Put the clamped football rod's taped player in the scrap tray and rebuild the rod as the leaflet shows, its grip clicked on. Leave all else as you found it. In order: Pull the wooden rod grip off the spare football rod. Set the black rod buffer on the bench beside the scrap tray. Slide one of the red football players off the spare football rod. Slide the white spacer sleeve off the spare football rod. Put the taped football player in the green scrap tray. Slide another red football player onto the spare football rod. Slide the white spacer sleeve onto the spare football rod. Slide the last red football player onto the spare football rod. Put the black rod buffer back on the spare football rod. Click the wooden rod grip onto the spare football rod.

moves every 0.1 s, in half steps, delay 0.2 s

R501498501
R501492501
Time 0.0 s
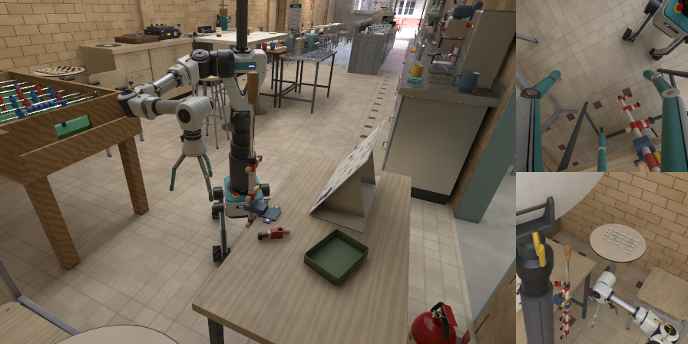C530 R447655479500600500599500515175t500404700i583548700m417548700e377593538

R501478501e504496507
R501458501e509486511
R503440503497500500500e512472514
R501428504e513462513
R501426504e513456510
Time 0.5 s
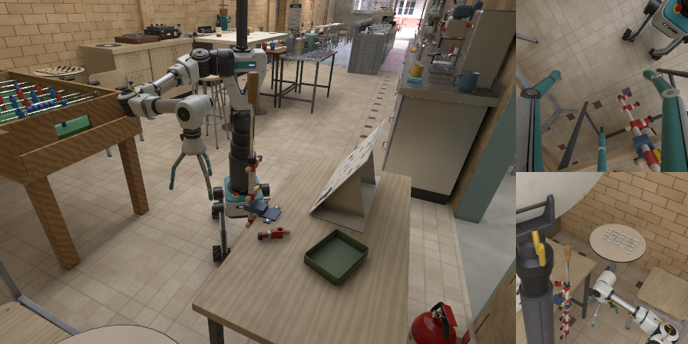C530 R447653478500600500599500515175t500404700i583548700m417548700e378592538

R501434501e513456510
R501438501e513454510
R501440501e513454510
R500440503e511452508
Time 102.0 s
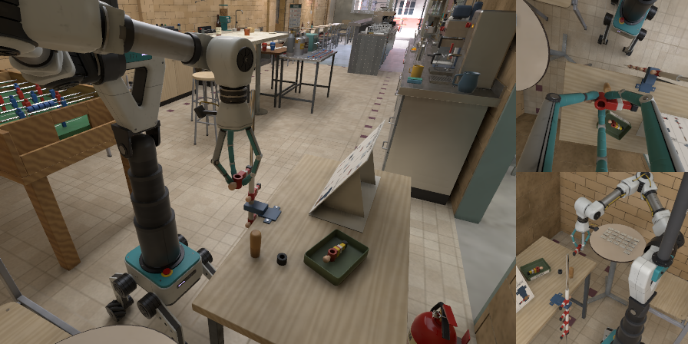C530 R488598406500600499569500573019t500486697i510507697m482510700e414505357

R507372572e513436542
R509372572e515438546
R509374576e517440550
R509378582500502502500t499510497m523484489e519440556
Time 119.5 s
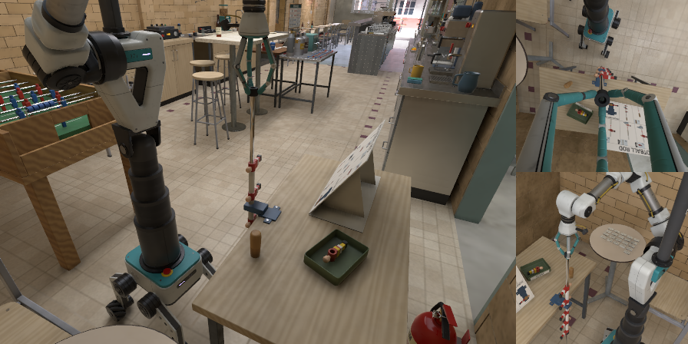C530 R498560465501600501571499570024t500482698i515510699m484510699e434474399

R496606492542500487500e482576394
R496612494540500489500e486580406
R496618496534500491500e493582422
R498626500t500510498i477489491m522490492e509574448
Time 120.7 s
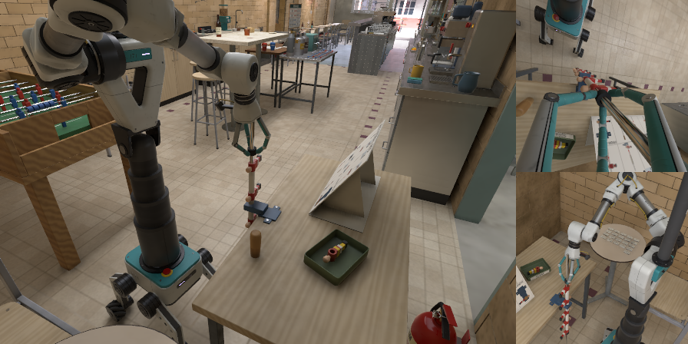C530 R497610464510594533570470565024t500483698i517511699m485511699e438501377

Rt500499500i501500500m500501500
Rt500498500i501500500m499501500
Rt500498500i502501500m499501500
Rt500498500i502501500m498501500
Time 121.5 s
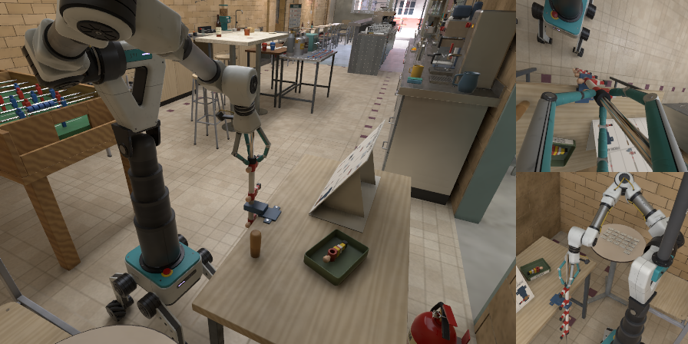C530 R498616464510594533570469565033t500478698i521512700m481513699e441503378

Rt500499501i501500500
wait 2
R498480502t500498500i502501500m497501501
R496460500
R486450490t500498500
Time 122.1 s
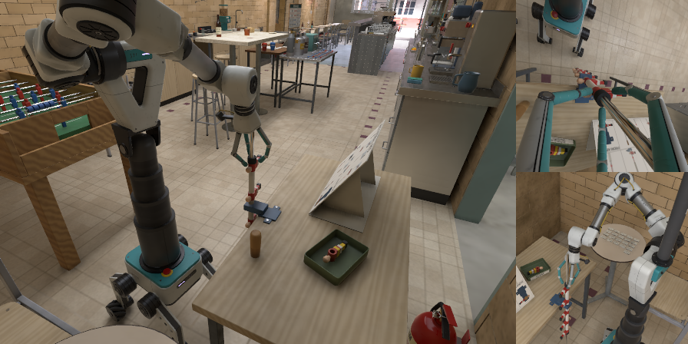C530 R498616464510594534570469565044t500472700i525514700m476514699e440503377

R472450478m499501500
R453456457e435476455
R437462441e419480445
R435474425498500502500e413484443
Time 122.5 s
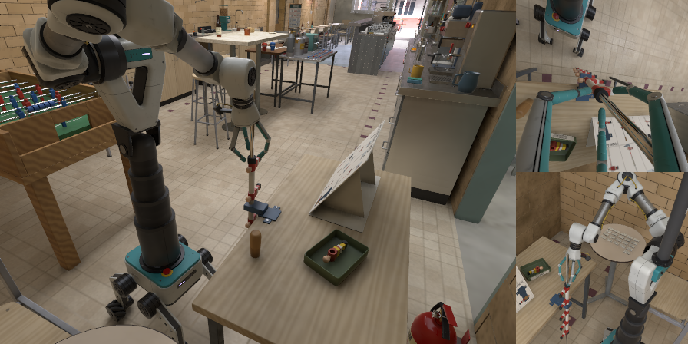C530 R496610463510594533570469565048t500469700i526515700m474515700e437500375

R445490417494500502500
R473516414490500504500
R501540414484500506500
R525562414480500508500
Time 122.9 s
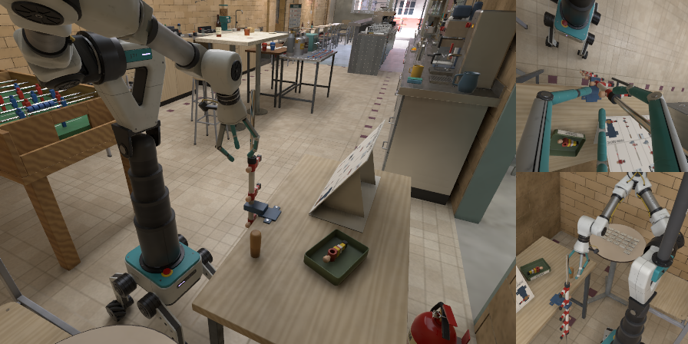C530 R487606452510594533570470565049t500469700i526515700m473516700e424497367

R539576413478500508500e532528507
R546582411476500508500e540530511
R548584409476500508500e544532515
R548586407474500506500
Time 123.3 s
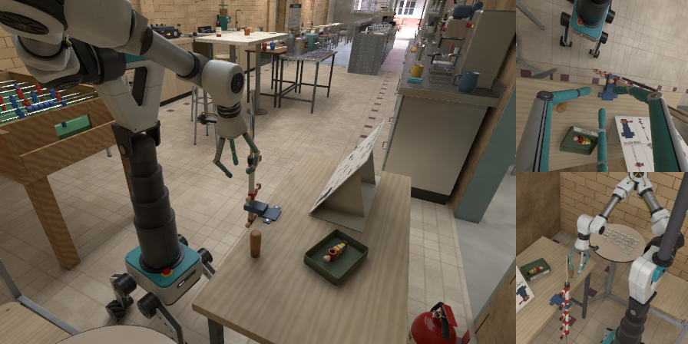C530 R488614437507597525571478567049t500469700i526515700m473516700e424501365

R548586409474500506500
R545582411476500506500e540558507
R543576419478500506500e534568501
R535562433482500504500e526562498
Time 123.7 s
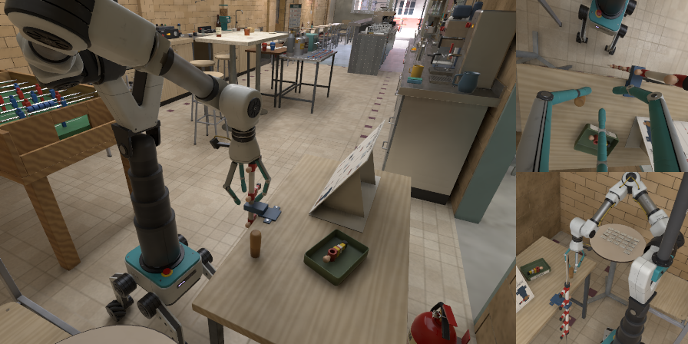C530 R496628422503599512571489569049t500469700i526515700m473516700e431506367

R525546450486500502500
R514526470490500500500
hold
hold
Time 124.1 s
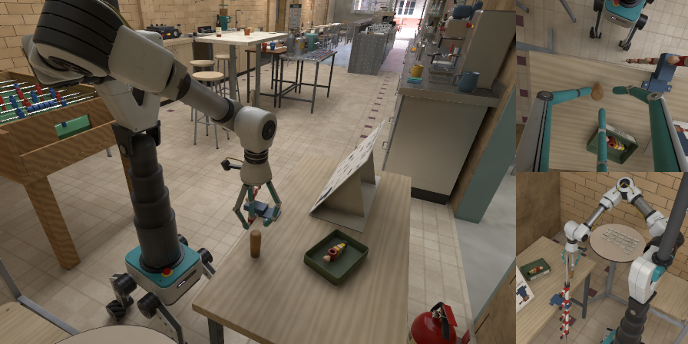C530 R501639409500600502571498570049t500469700i526515700m473516700e436515368

hold
hold
hold
R498520504e500530492
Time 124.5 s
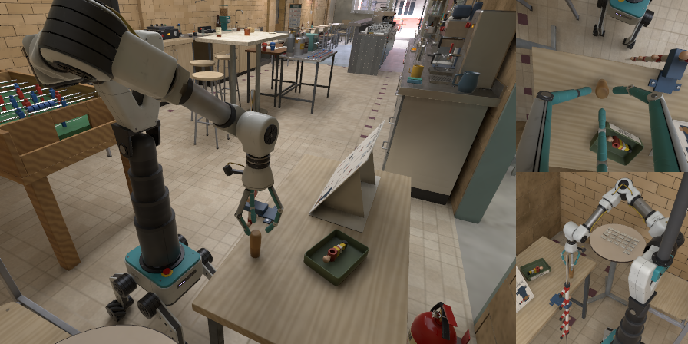C530 R502641407500600500571500570049t500469700i526515700m473516700e436516368

R496542506e500556486
R496564504e504570486
R498572502e510570494
R500568502e506568494
R500558504e498568490
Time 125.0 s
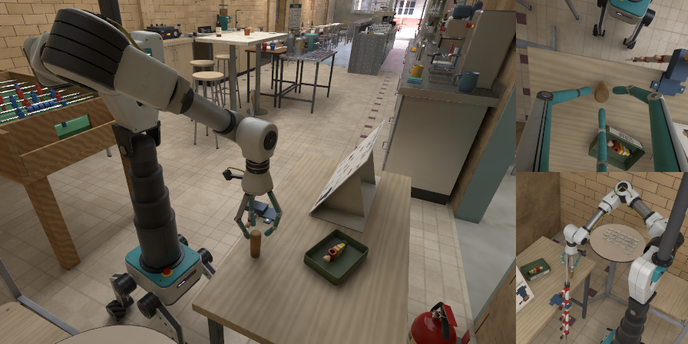C530 R502646407500600500571500570049t500469700i526515700m473516700e437522367

R500538504e492554488
hold
hold
Rt500503500i497498500m503498500
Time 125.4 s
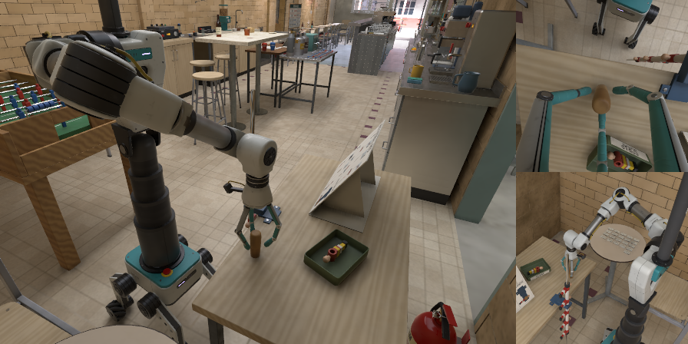C530 R502656407500600500571500570049t500469700i526515700m473516700e437532366

Rt500509500i492495500m508495500
Rt500512500i489493500m511494500
Rt500503500i498499500m502499500
Rt500510497i488493496m512493496
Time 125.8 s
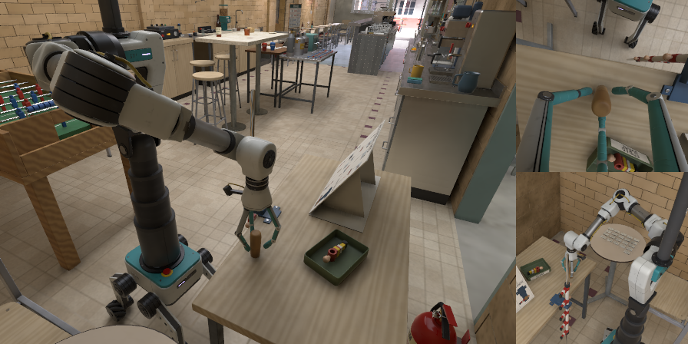C530 R502657408500600500571500570042t500473700i524514700m476514700e437534365

Rt500521492i473484488m527484488
Rt500534486i458476479m541476479
Rt500533486i458476478m542476478
Rt500532487
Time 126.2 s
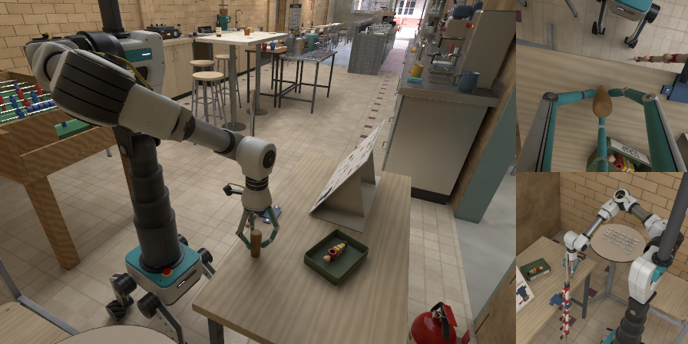C530 R502657408500600500571500570027t500480698i517510699m482510699e437534365

Rt500531488m542475478
hold
hold
R500476502
R500450502
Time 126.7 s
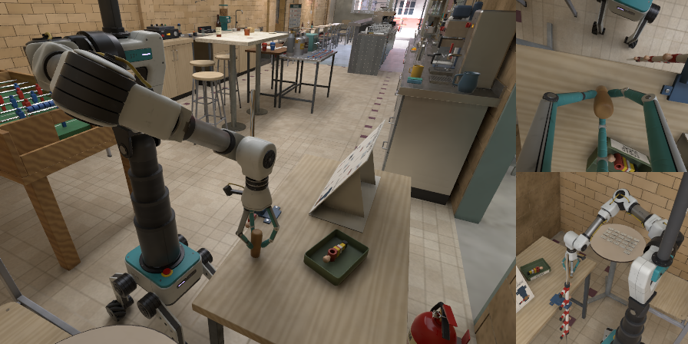C530 R502657408500600500571500570025t500482697i516510699m483511699e437534365

R500414502
R498388502e476434492
R498370506e474420494
R498360510
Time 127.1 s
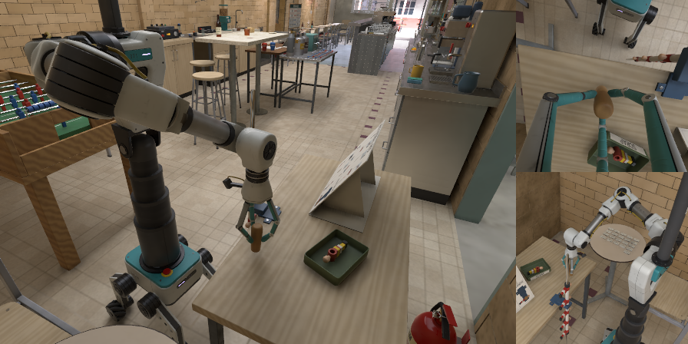C530 R502649407501600500571500570025t500482697i516510699m483511699e436531364

R498356520
R498356526
R497356534e482424512
R495358538e484426516
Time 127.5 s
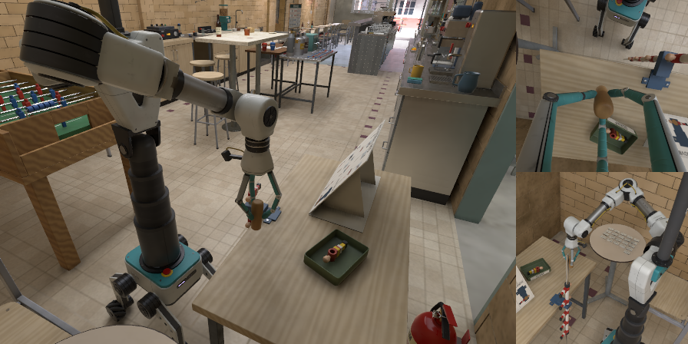C530 R502628409501600500571499570025t500482697i516510699m483511699e431518364

R495358542e486424522
R495358542e486430522
R495358542t500530488i458477477m542474477e486432524
R497358542e486436526
